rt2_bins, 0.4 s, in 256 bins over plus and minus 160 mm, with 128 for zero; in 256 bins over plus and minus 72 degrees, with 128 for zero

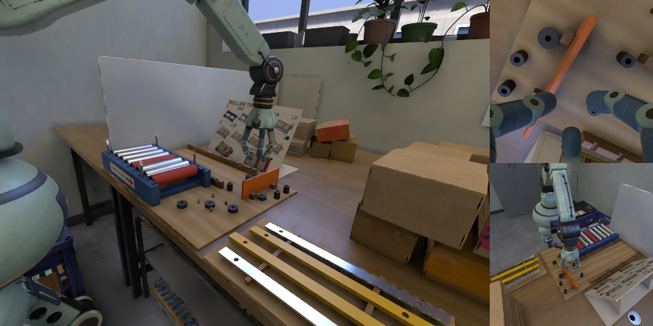R 560 -159 886, -2 0 -100, 2 100 0, 31, tips 0 -23 146, 21 11 146, -20 12 147. Base. Camera 15 -581 1108, 71 62 -34, 67 -74 6

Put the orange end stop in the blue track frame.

0 133 122 110 128 128 128 198 128 128 128 128 128 128 128 128 128 128 128 128
